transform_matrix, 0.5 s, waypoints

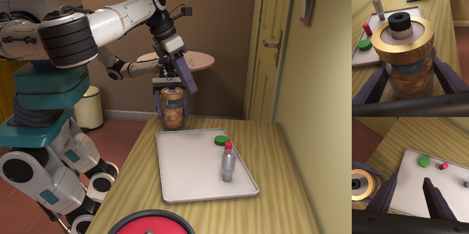R 507 -159 196, 40 11 -91, 26 -96 -1, 53. L 456 -55 49, 8 -88 -47, -100 -9 0, 83. Camera 451 -967 481, 2 90 -44, 100 -2 -1
right matrix: 0.878 0.264 0.400 0.507 0.237 -0.965 0.115 -0.159 0.416 -0.006 -0.909 0.196; gripper: 0.053
left matrix: 0.043 -0.996 0.080 0.456 -0.464 -0.091 -0.881 -0.055 0.885 0.000 -0.466 0.049; gripper: 0.083

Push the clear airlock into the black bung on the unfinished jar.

right matrix: 0.900 0.023 0.435 0.579 0.021 -1.000 0.010 -0.336 0.436 0.000 -0.900 0.150
left matrix: 0.042 -0.996 0.079 0.456 -0.465 -0.089 -0.881 -0.055 0.884 0.000 -0.467 0.049; gripper: 0.082
